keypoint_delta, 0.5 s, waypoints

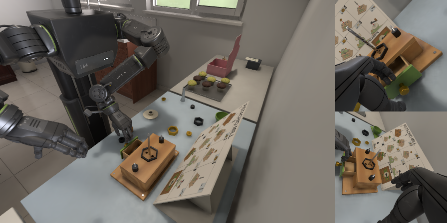R -242 319 240, 0 100 1, 97 0 25, 81, tips 13 -10 103, 18 89 104, 3 90 105, -11 90 102, -24 88 86. L -169 503 461, 3 100 0, -82 2 57, 40, tips 13 -12 104, 20 -65 105, 5 -65 105, -8 -33 55, -18 -33 49. Base. Camera 591, 2 62 79, 100 -4 0

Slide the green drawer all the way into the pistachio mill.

R500501500 L494534505495499498489502505t500500500i500501500m500500500r500500500l501500501 B500500500
